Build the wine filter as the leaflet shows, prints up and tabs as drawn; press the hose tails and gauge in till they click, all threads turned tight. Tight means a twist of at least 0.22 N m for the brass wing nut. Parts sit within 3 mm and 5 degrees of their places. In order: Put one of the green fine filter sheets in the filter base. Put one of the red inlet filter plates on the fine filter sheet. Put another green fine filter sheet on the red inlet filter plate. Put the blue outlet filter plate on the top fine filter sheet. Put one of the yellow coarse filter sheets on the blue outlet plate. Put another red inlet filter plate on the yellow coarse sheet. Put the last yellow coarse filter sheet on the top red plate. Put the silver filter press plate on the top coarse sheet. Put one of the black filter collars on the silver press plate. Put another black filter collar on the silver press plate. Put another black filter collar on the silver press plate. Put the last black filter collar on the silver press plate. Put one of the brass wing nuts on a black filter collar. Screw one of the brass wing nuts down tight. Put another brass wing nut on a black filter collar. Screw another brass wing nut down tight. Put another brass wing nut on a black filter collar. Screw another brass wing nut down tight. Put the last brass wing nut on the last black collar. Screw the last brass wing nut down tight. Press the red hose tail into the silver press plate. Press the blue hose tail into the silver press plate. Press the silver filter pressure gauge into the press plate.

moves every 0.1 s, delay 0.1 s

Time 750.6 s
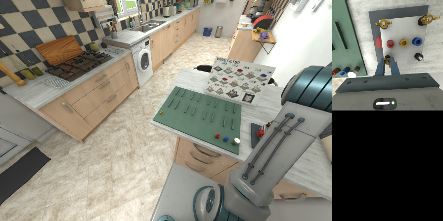C549 R648641325500600500581500441015e579537296

R500499499500556500500
R500498500500557500500e488507517
R500498500500556500500
R500498500499556500500
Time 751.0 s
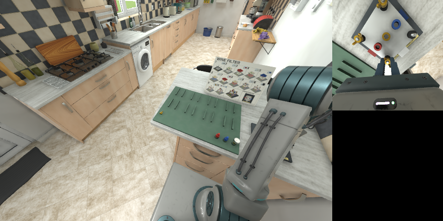C549 R648642325500600500518500402015e575540303

R500498500500557499500
R500498500500557499500
R500498500500555500500e489512518
R500498500500544500500
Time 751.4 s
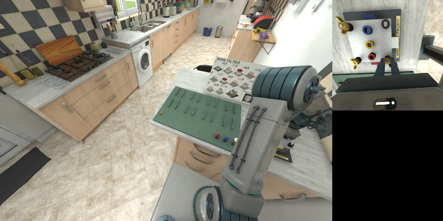C549 R648642325500600500445500417015e571544309

R500498500500532500500
R500498500500519500500
R500498500500510500500
R500498500500506500500
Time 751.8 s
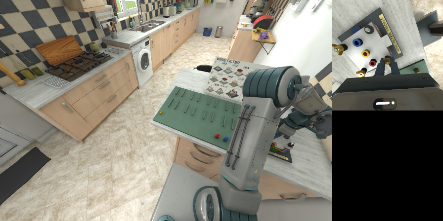C549 R648642325500600500423500436015e570546312

R500498500500505500500
R500498500500505500500
R500498500500505500500
R500498500500505500500
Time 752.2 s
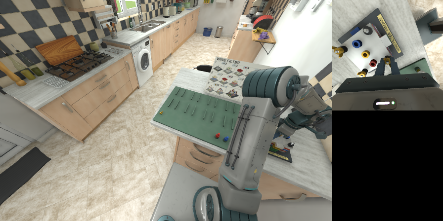C549 R648642325500600500421500439015e570546312

R500498500500505500500
hold
R500498500500504500500
R500498500500504500500
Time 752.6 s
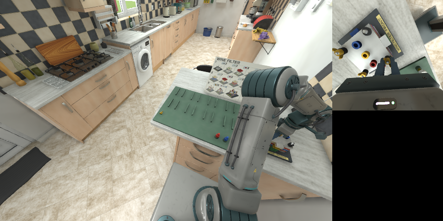C549 R648642325500600500419500441015e569546313

R500498500500504499500
hold
hold
R500498500500503500514
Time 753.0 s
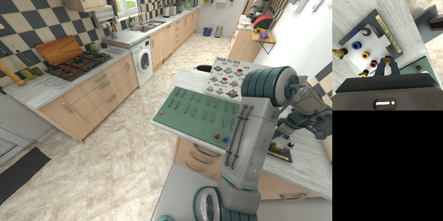C549 R648642325500600500418500443015e569546313

hold
hold
hold
hold
hold
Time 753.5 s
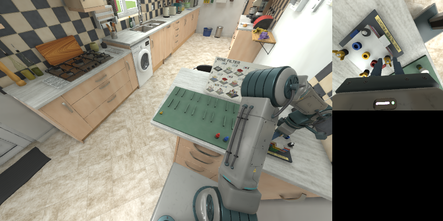C549 R648641325500600500417500445029e569547313

R500489499
R499478500500499500500
R494472502500497500500
R486475505500495500500
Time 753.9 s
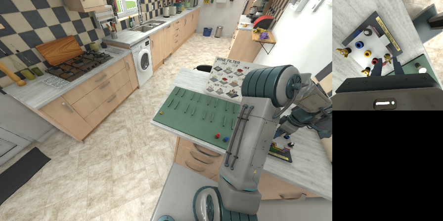C549 R648634325500600500418500443029e567544310

R471483512500491500500
R458490516500487500500e467485489
R449498520500485500500
R447504521500484500500
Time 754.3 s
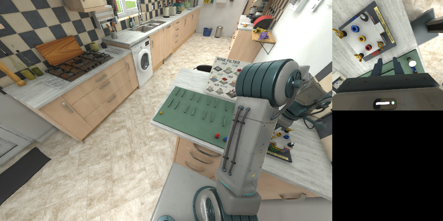C549 R633630331500600500428500431029e555538306

R447507521500484500500
R447507520500484500500
R446507521500484500500
R446508521499483501500
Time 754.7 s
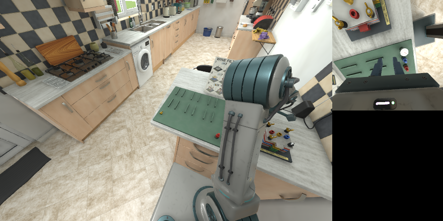C549 R611633339501600500445501417029e544533299

R446508521500483501500e476497490
R447508521500484500500
R446507521500484500500
R446507521500484500500
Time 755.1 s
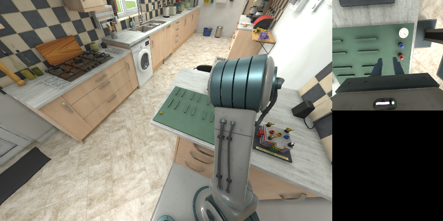C549 R590636347501600500466500406029e534532295

R447507521500484501500
R446508521500484501500
R447508521500484500500
R446508521500484500500
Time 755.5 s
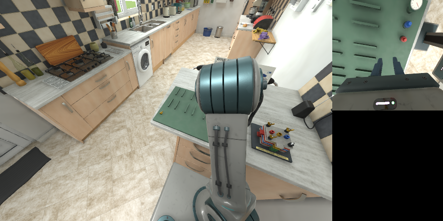C549 R568639356500600500487500401029e527533294

R446507521500484500500e479507502
R446507521500483501500e479509503
R447507521500483501500
R447507521500484500500
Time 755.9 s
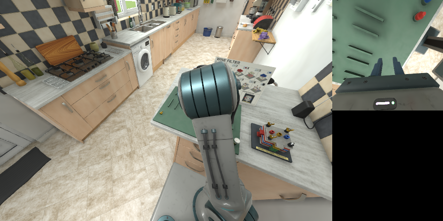C549 R546642364500600500511499401029e519536295

R447507521500484500500
R446508521501484500500
R446508521501484501500
R447508520500484501500
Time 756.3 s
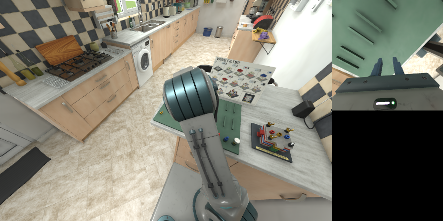C549 R525645372501600500532500405029e512541298

R446507520500483501500e479519510
R446508521500483500500e479521511
R448507520500484500500e481521511
R452507519500486500500
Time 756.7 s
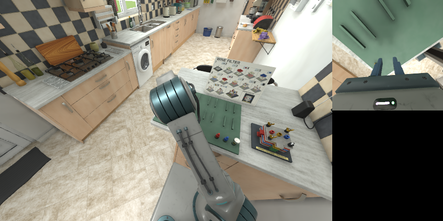C549 R503648380501600499553499415029e504550302

R462505515501488501500
R472504510501491501500
R486502506
R496501502500499500500
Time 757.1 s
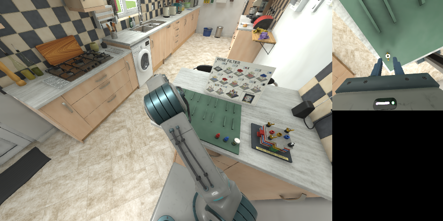C549 R491650385500600500564500423029e500555305

R500500500
hold
hold
R501509498500499500500
R502519496
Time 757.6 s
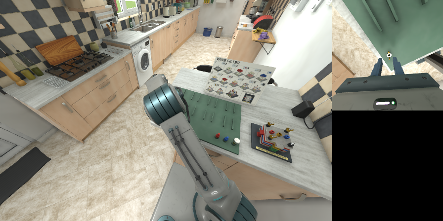C549 R491650385500600500563500423029e500556305

R502526495500499500500
R501526497
R500522498
R500516500
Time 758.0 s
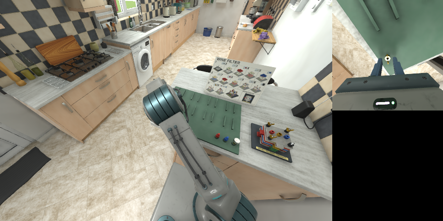C549 R491660384500600500564500424029e499559308

R500508500
hold
hold
R501500500500500500477
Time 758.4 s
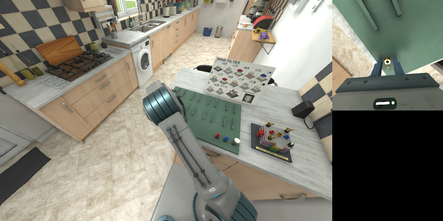C549 R491663384500600500564500424029e498560308

hold
hold
hold
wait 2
R500489500
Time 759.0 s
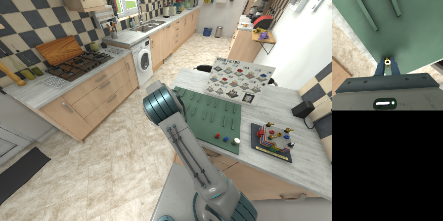C549 R491663384500600500564500424016e498560308

R502479499
R510473495500498500500
R522476489500497500500e510480488
R536481483500496500500
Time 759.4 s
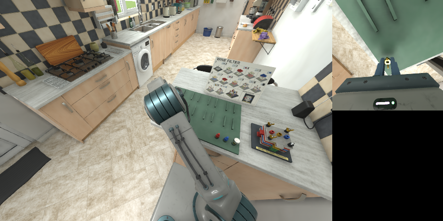C549 R495654382500600500566500425016e501554305

R547486478500495500500
R553490476499494500500
R554492475499494500500
R553493475499494500500
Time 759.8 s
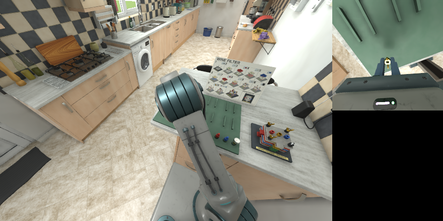C549 R515650373500600500572500430016e511543299

R553492475500494500500e525479487
R554492476500494499500
R554492476500494499500
R554493476499494499500
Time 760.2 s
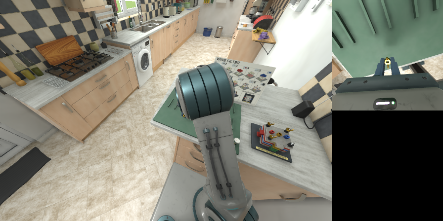C549 R536647363500600500578500437016e522535294

R554493476499494500500
R554493477500494500500
R554492477500494500500
R554492478500495500500
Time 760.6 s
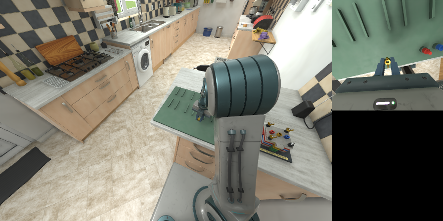C549 R558644354500600500583500444016e534529290

R555493478500494500500e522494493
R555493479500494499500
R555492479499494499500
R555492479499494500500
